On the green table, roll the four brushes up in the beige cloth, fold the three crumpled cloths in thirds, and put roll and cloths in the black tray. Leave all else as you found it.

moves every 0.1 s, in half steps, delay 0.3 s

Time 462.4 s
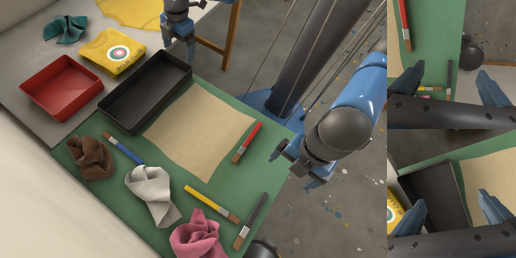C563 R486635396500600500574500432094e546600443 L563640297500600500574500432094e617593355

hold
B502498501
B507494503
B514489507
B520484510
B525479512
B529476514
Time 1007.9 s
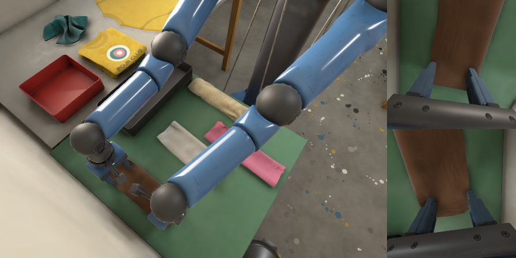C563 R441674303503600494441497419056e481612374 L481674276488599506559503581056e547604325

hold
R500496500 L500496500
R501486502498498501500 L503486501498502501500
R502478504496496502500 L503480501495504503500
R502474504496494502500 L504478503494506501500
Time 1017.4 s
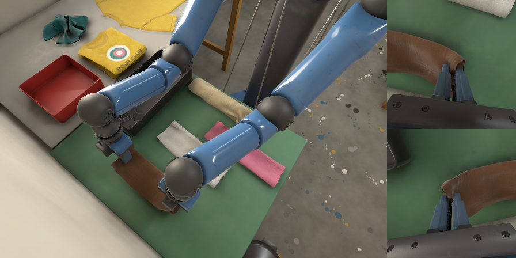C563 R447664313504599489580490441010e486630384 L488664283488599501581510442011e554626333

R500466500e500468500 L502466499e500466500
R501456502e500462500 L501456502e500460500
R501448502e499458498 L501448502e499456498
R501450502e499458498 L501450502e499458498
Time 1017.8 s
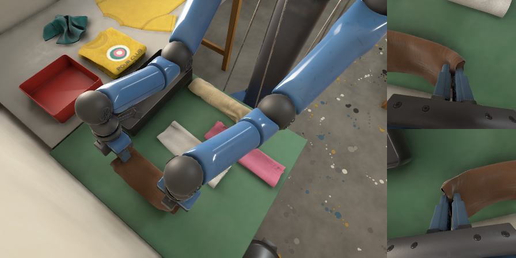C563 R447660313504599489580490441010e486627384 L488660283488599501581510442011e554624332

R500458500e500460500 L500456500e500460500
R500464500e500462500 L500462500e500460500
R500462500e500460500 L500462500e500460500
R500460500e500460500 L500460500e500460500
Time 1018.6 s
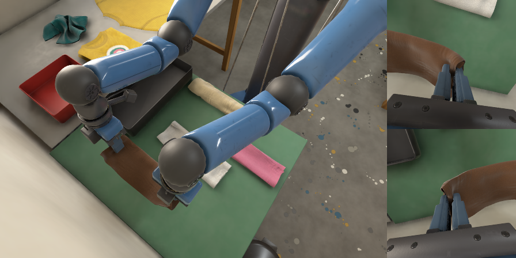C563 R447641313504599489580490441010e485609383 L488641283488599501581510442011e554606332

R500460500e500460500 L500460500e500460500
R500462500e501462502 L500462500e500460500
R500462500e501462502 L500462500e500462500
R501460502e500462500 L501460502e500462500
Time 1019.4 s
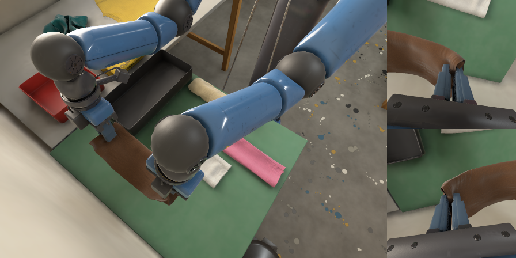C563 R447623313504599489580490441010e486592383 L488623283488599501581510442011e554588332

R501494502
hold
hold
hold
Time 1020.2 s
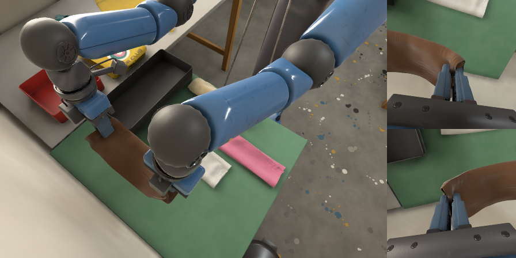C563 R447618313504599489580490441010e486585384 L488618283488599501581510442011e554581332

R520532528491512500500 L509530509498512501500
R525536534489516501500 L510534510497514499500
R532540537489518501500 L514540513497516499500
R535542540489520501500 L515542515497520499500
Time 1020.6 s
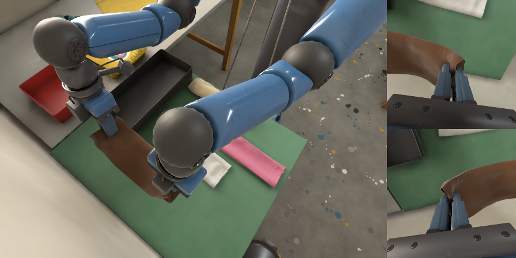C563 R449621316504599485577488438010e487589387 L489622284488599501578510438011e555583333

R539540542489522501500 L514540513497522499500
R539538542490522499500 L514538513497522499497
R538532541492522498500 L512532514497520499500
R538524536495522498500 L509524513497520499500
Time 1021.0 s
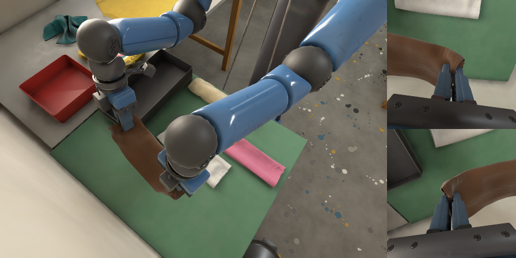C563 R456630324499597477568483428010e495602398 L492630286488599500568508427011e558588336

R541520537496522497500 L508518514499522498500
R544518540498522496500 L507518517499524498500
R547516540499526494500 L507516517499526498500
R552516540499528494500 L505514518498528496500
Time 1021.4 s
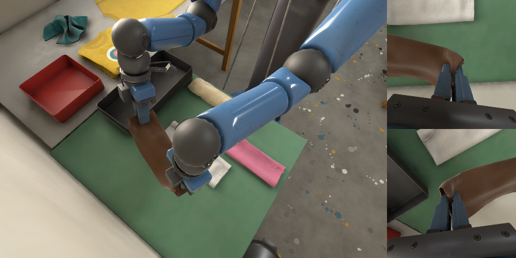C563 R466637334496596471553478418010e506614414 L495638290489599501554506416011e561593340

R556514540499528494500 L503514519498530496500
R557514542498528492500 L504512520498532496500
R558514539498528492500 L503512521500532496500
R557512537498530492500 L502512524499530494500
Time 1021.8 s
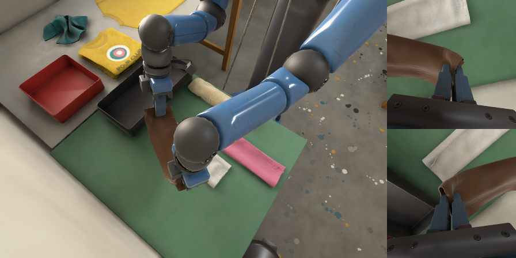C563 R476641342494596471536475410010e512618422 L496641293492600502537505407010e562595341

R555512534498528492500 L502512524497530495500
R553512530498526492500 L502510524498528496500
R551510527497524495500 L501508522498526496500
R546506523497522495500 L501506522498524496500
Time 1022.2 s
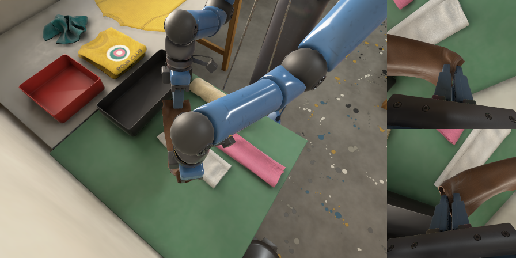C563 R489643350493595471514472405010e520621433 L496644298496600502514503401009e562596344

R540506519499520494500 L500506521498522496500
R531506515499516494500 L500506516498518496500
R524504510498512496500 L500504513499512498500
R515502508498508496500 L500500509500508500500
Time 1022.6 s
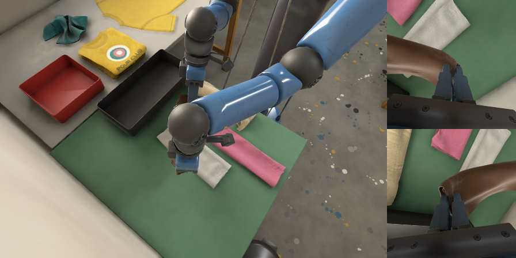C563 R499645356492595470495470405010e524622443 L497646303499600501494501400009e562598347

R509500504 L500500504
R503498501
hold
hold
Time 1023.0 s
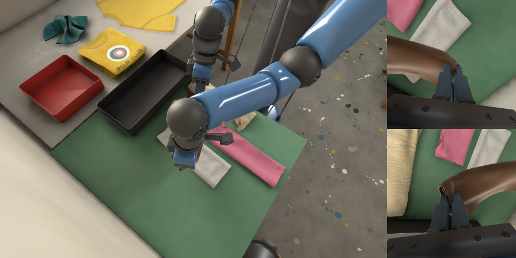C563 R504646358492595469486469406010e526622447 L496646305500600501485501401009e562599349

hold
B500500499
L500498500 B500500491
B500500477
B500500462
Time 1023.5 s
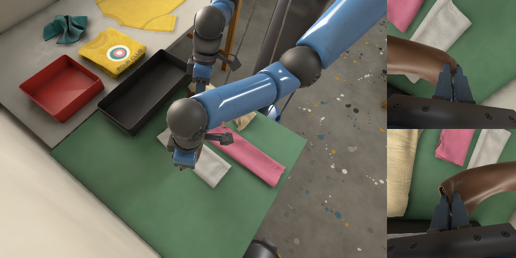C563 R504646358492595469486469406010e526622447 L496647305500600501486501401009e562599349

B500500449
B500500439
B500500433
B500500430
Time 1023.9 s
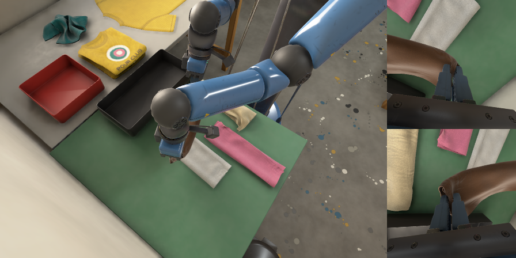C563 R498646364489595470478469407010e527622451 L486647313500600501477501403009e557599350

B500500430
B500500434
B500500442
B500500453
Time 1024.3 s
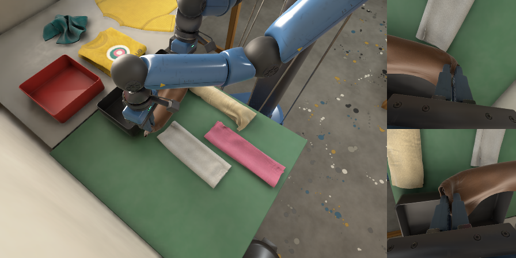C563 R486646383484595473460469414010e532622461 L464647335500600501457501409009e542599356

B500500465
B500500479
hold
hold
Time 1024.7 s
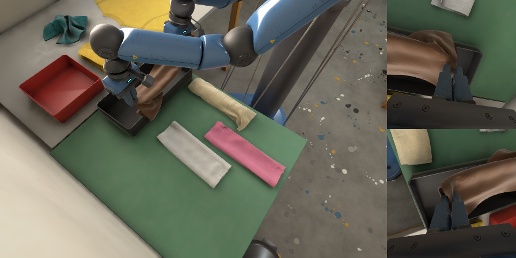C563 R480646400479595476446469422010e539622469 L450646356500600501443501418009e529599365

hold
hold
hold
hold
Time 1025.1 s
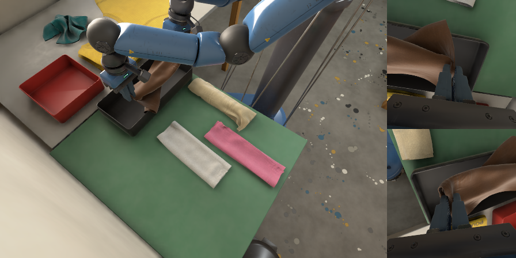C563 R479646402479595477444469423010e540622471 L448646359500600501441501419009e527599367

hold
hold
L500502500
L500504500500500500508
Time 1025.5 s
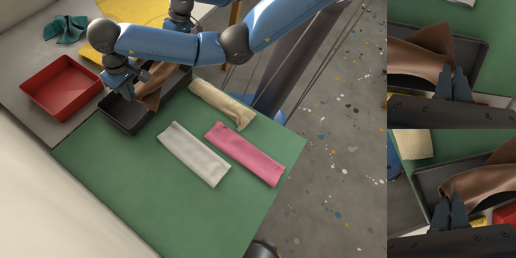C563 R479646402479595477444469423010e540622471 L448646359500600501441501419009e527599366

L500504500
L499504497500500500517
L499506497
L498504496499500502514
hold
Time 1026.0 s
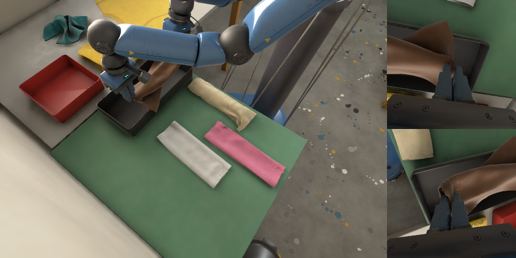C563 R479646402479595477444469423010e540622471 L448647359500600501441501419009e527599367

L499500497
R498496499 L500494493
R497490498497498501500 L501488484501502503500
R496482495493498503500 L504478476504502505500
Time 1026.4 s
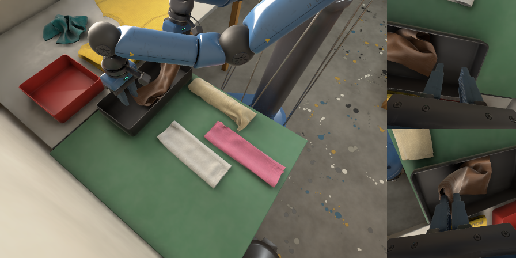C563 R479646402479595477444469423010e540622471 L448648358500600500441500419031e527599366

R494478494492500504500 L510472471506500506500
R493474493492500504500 L514470468504498508500
R491470492492500504500 L519474472504500508500
R491468492492500504500 L523476477504500508500
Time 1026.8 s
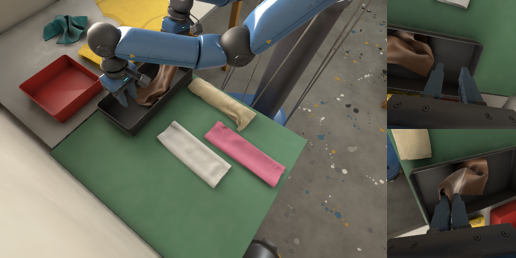C563 R479644401478594474445466423010e540622471 L448646355498600502440500420031e527600365

R491464489492500504500 L526478479504500508500
R487460487489500505500 L529480478504500508500
R485456483489500505500 L533482476503500509500
R483452482491500506500 L534482474503500509500
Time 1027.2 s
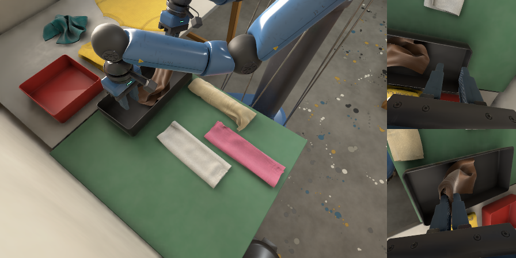C563 R477638399475592469446460426010e539622470 L452640349492600505441499419031e532603361

R482448481491500506500 L537482474503500509500
R481450478491500506500 L536486476503498509500
R481452478492500504500 L533490476503498509500
R479454477492500504500 L532494478505500511500
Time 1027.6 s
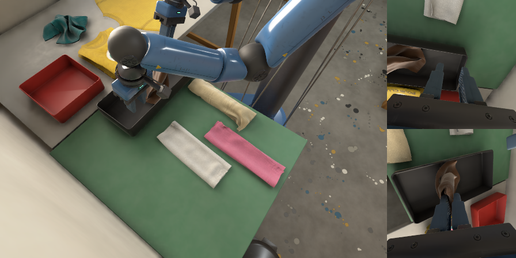C563 R473627395471588461448452429010e534622465 L460635343484598508441497419031e541609359

R478456476492500504500 L532498481506500509500
R476460472495500504500 L534498482506500509500
R473460468495500504500 L538498487506500509500
R473458465 L540500491508500510500
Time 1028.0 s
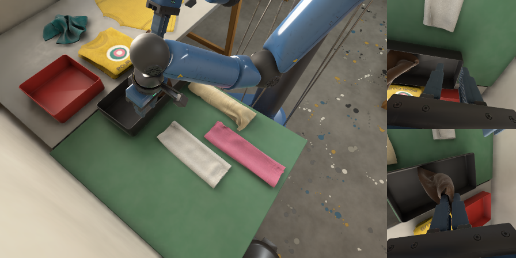C563 R469618391468584457450446432010e529621460 L466633338477597511442495419031e547612358

R471458464496500502500 L540500493508500510500
R472462467495500504500 L538500497506500509500
R474468471 L536500500504500508500
R479476477499500502500 L529500500506500506500
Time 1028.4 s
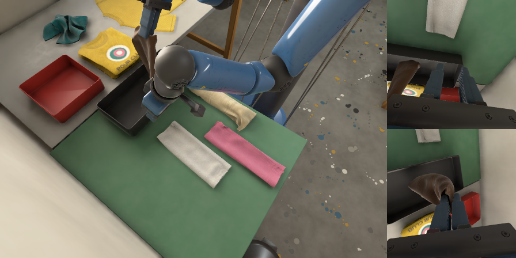C563 R462607383466582453452442434010e519617449 L476633335468593517442495418031e558616358

R485482483499500502500 L521500502505500503500
R492490490 L512500501
hold
hold
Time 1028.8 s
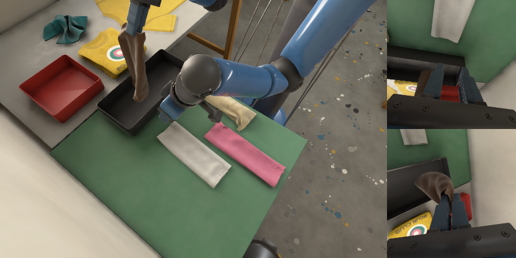C563 R458602377465580452452440435010e515615444 L482633335464591520443495418031e563618359

hold
hold
hold
hold
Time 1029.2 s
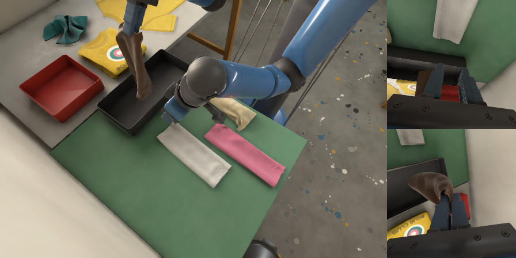C563 R457600376465580452453440436010e513614443 L484633335463591521443496418031e565618359

hold
hold
hold
hold
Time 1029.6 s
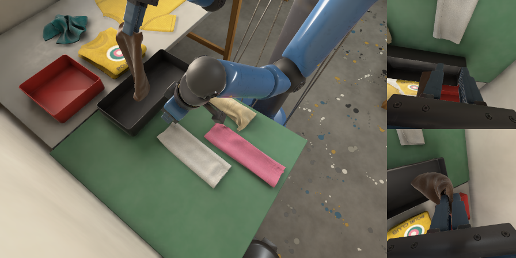C563 R457600376464580452453440436010e513614443 L484633335463591521443496418031e565618359

hold
hold
hold
hold
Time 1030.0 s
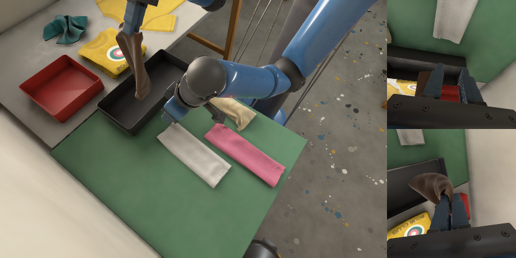C563 R457600376464580452453440436010e513614443 L484633335463591521443496418031e565618359

hold
hold
hold
hold
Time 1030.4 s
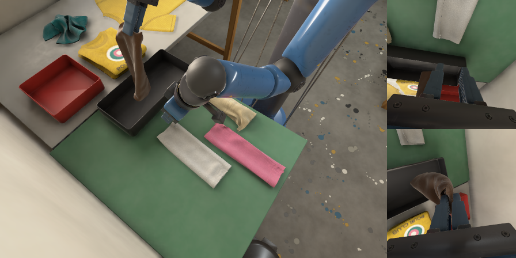C563 R457600376464580452453440436010e513614443 L484633335463591521443496418031e565618359

hold
R488500482
R472502462
R465504448
